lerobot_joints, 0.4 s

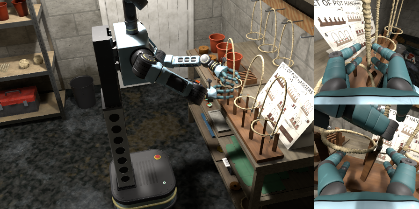R joints 59 21 -116 88 -35 -79 -162, 562 -51 854, 99 8 -8, 10 -96 27, 85, tips 19 -51 131, 19 51 131, -19 51 131, -19 -51 131. L joints 25 7 -32 80 68 -35 44, 598 -68 929, 53 -81 -25, -82 -57 8, 22, tips 19 19 131, 19 -19 131, -19 -19 131, -19 19 131. Torso joints 713. Base. Camera -63 -1539 1931, 11 80 -59, 98 -18 -7
{"right_j1.pos": 59.3, "right_j2.pos": 20.8, "right_j3.pos": -115.8, "right_j4.pos": 87.8, "right_j5.pos": -35.2, "right_j6.pos": -78.5, "right_j7.pos": -162.1, "right_grip.pos": 76, "right_thumb_x.pos": 18.6, "right_thumb_y.pos": -50.9, "right_thumb_z.pos": 131.1, "right_index_x.pos": 18.6, "right_index_y.pos": 50.6, "right_index_z.pos": 131.0, "right_middle_x.pos": -18.6, "right_middle_y.pos": 50.8, "right_middle_z.pos": 131.0, "right_ring_x.pos": -18.6, "right_ring_y.pos": -50.9, "right_ring_z.pos": 131.0, "left_j1.pos": 25.4, "left_j2.pos": 6.9, "left_j3.pos": -31.6, "left_j4.pos": 80.3, "left_j5.pos": 67.6, "left_j6.pos": -35.2, "left_j7.pos": 44.4, "left_grip.pos": 19, "left_thumb_x.pos": 18.6, "left_thumb_y.pos": 18.9, "left_thumb_z.pos": 130.9, "left_index_x.pos": 18.6, "left_index_y.pos": -19.0, "left_index_z.pos": 130.9, "left_middle_x.pos": -18.6, "left_middle_y.pos": -19.1, "left_middle_z.pos": 130.7, "left_ring_x.pos": -18.6, "left_ring_y.pos": 19.1, "left_ring_z.pos": 131.2, "t1.pos": 713.0, "forward.pos": 0.0, "left.pos": 0.0, "turn_left.pos": 0.0}

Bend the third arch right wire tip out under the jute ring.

{"right_j1.pos": 60.1, "right_j2.pos": 19.5, "right_j3.pos": -114.8, "right_j4.pos": 83.4, "right_j5.pos": -34.3, "right_j6.pos": -74.9, "right_j7.pos": -161.2, "right_grip.pos": 77, "right_thumb_x.pos": 18.6, "right_thumb_y.pos": -51.1, "right_thumb_z.pos": 131.0, "right_index_x.pos": 18.6, "right_index_y.pos": 51.0, "right_index_z.pos": 130.9, "right_middle_x.pos": -18.6, "right_middle_y.pos": 50.7, "right_middle_z.pos": 130.8, "right_ring_x.pos": -18.6, "right_ring_y.pos": -51.3, "right_ring_z.pos": 130.9, "left_j1.pos": 27.7, "left_j2.pos": 7.6, "left_j3.pos": -31.6, "left_j4.pos": 78.3, "left_j5.pos": 72.4, "left_j6.pos": -39.8, "left_j7.pos": 41.5, "left_grip.pos": 18, "left_thumb_x.pos": 18.6, "left_thumb_y.pos": 18.1, "left_thumb_z.pos": 130.9, "left_index_x.pos": 18.6, "left_index_y.pos": -18.2, "left_index_z.pos": 130.9, "left_middle_x.pos": -18.6, "left_middle_y.pos": -18.9, "left_middle_z.pos": 130.7, "left_ring_x.pos": -18.6, "left_ring_y.pos": 18.1, "left_ring_z.pos": 131.2, "t1.pos": 713.0, "forward.pos": 0.1, "left.pos": 0.2, "turn_left.pos": 0.0}
